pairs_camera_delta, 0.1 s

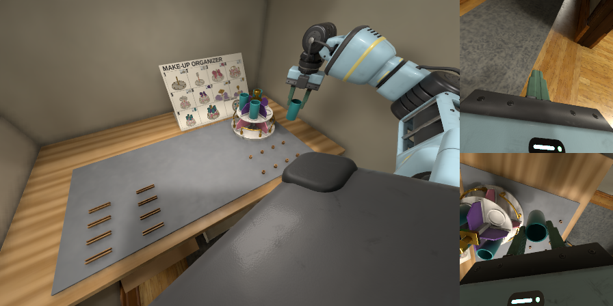R 259 -194 600, -1 68 74, 85 39 -35, 40. L -19 959 355, 54 84 0, -76 48 -44, 0. Base. Head -41 47. Camera 1299, 0 -68 -74

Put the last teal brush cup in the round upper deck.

R: position x=-28 y=-21 z=+13 rotation rx=+0.0 ry=+16.3 rz=+17.7 grip=-10 | L: position x=+0 y=+0 z=+0 grip=+1 | head pan=+0.2 tilt=+0.1
